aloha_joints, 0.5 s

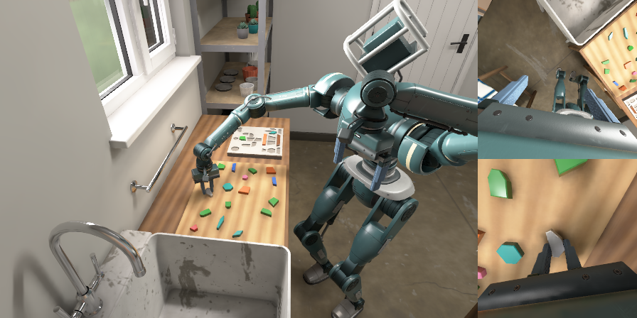R joints 80 33 -108 49 -80 67 -70, 586 -326 29, -1 0 -100, 100 -8 -1, 25. L joints 149 48 -119 102 -50 101 -132, 381 239 451, 0 0 -100, 0 -100 0, 110. Torso joints 401. Base. Camera 867 614 887, -35 -74 -58, -90 44 -3
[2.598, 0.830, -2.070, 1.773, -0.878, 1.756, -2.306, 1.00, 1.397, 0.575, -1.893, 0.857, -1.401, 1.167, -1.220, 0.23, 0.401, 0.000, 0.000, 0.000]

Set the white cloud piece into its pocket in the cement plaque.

[2.599, 0.830, -2.070, 1.774, -0.878, 1.756, -2.305, 1.00, 1.465, 0.653, -1.896, 0.978, -1.416, 1.207, -1.169, 0.00, 0.401, 0.000, 0.000, 0.000]
